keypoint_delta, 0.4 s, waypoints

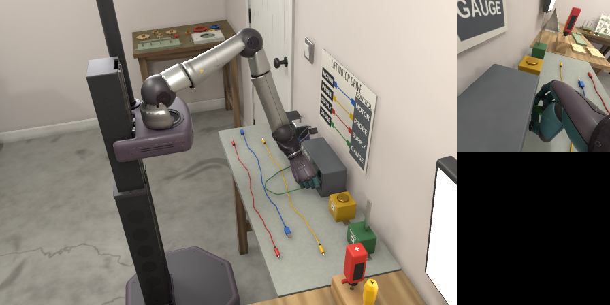R 260 1008 1228, 44 90 5, 12 0 -99, 5, tips 12 33 106, 18 60 109, 6 45 63, -11 43 55, -22 42 51. Base. Camera 1044, -4 56 83, 100 7 0

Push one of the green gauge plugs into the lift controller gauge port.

R497499499499501508501501491t500494500i500505500m500500500r500500500l501500500 B500500500
